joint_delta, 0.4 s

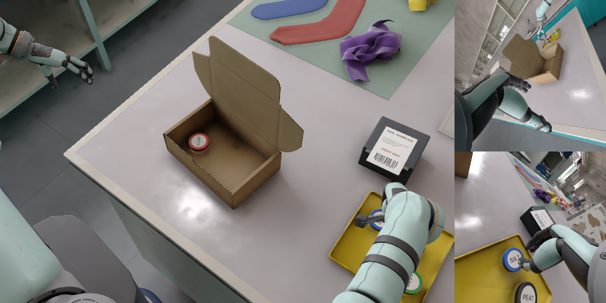R joints 70 65 -68 60 123 -52 -17, 643 -373 73, 3 2 -100, 87 50 3, 19, tips 14 23 103, 17 52 103, 3 58 103. L joints 49 128 -58 135 164 -26 -55, 357 319 193, 15 -15 -98, -69 69 -21, 78, tips 13 6 105, 17 -85 105, 4 -84 105. Torso joints 248. Base. Camera 140 -480 924, 37 44 -82, 71 -70 -6

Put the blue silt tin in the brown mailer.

R500499501499501499499497t499501502i500500502m500495502 L501501499500501500499500t500500500m500500500 B500500500
